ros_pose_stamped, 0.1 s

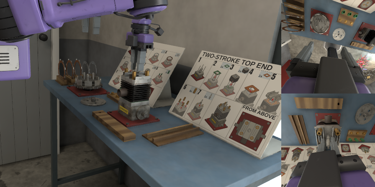R 515 -124 201, 0 0 -100, -14 99 0, 20. L 488 204 304, 0 0 -100, 0 -100 0, 94. Base. Camera -61 -867 371, 61 75 -28, 79 -61 8
right_pose: {position: {x: 0.5147, y: -0.1240, z: 0.2008}, orientation: {x: -0.068, y: 0.998, z: 0.002, w: 0.000}}
right_gripper: {position: 0.0198}
left_pose: {position: {x: 0.4877, y: 0.2036, z: 0.3038}, orientation: {x: 1.000, y: -0.001, z: 0.000, w: 0.000}}
left_gripper: {position: 0.0940}
base: {forward: 0.0000, left: 0.0000, turn_left: 0.000}

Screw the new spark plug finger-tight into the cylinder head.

right_pose: {position: {x: 0.5149, y: -0.1240, z: 0.1997}, orientation: {x: -0.181, y: 0.984, z: 0.002, w: 0.000}}
right_gripper: {position: 0.0000}
left_pose: {position: {x: 0.4878, y: 0.2036, z: 0.3038}, orientation: {x: 1.000, y: -0.001, z: 0.000, w: 0.000}}
base: {forward: -0.0001, left: 0.0001, turn_left: 0.000}
